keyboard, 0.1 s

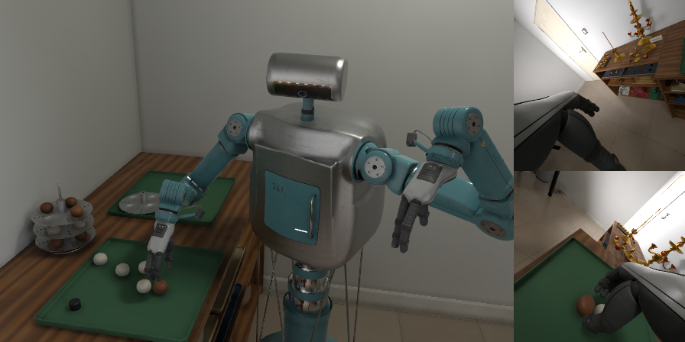R -250 769 1111, 0 100 0, -34 0 -94, 45, tips 15 17 124, 21 77 126, 4 77 126. L 307 439 778, 0 100 0, 65 0 76, 96, tips 15 12 123, 21 -106 124, 4 -106 125. Base. Camera 841, 1 38 92, 100 -2 0

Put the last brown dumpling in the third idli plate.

R> q1 j2 z3 thumb 0 -1 0 index 0 1 0 middle 0 2 0
